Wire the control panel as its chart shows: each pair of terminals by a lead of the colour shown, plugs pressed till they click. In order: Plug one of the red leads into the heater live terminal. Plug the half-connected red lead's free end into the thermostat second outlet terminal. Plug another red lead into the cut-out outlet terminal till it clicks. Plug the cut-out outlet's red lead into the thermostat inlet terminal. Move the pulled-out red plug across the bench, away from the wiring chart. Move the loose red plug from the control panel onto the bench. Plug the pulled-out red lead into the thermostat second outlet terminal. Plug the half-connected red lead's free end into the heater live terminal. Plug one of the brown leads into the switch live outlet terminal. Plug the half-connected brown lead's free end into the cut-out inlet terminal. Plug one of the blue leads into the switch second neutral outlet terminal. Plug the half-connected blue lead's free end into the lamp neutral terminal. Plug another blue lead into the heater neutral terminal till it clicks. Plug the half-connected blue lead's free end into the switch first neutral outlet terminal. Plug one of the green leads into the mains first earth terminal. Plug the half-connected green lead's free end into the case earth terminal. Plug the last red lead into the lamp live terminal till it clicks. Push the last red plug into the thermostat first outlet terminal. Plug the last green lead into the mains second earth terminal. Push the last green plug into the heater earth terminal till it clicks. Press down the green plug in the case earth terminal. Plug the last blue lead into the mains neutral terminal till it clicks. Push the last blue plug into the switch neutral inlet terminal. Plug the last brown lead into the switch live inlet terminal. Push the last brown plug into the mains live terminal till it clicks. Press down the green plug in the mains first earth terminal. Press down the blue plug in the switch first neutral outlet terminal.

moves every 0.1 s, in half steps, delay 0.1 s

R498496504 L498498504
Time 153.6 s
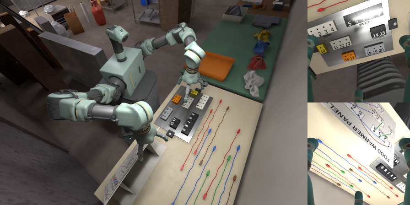C553 R480653308500600500536500593142t500418647i571541647m429541647e411594323 L537659387500600500464500407142t500582647i571459647m429459647e531610457

B496501500
B486503500
R496496505 B471506500
B458509500
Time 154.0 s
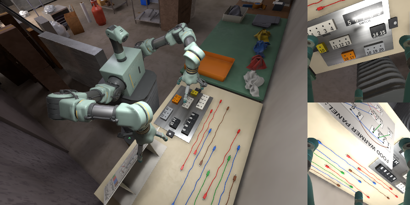C553 R479653309499600501536500593142t500418647i571541647m429541647e409593325 L536660389499600501464500407142t500582647i571459647m429459647e529610459

B447512500
B440514500
B437514500
B440513500
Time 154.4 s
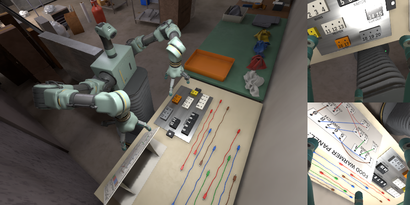C553 R455652325500600500536500593142t500418647i571541647m429541647e386593340 L512658405500600500463500407142t500582647i571459647m429459647e506609474

B446512500
B455510500
B467507500
B481504500
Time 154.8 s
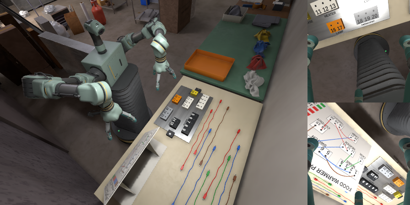C553 R440652335500600500536500593142t500418647i571541647m429541647e374594349 L497659414500600500464500407142t500582647i571459647m429459647e493610482

hold
hold
hold
hold
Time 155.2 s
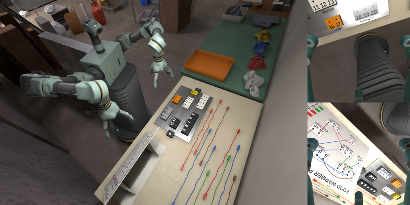C553 R439653336500600500536500593142t500418647i571541647m429541647e370594351 L496660415500600500464500407142t500582647i571459647m429459647e488610485

hold
hold
hold
hold
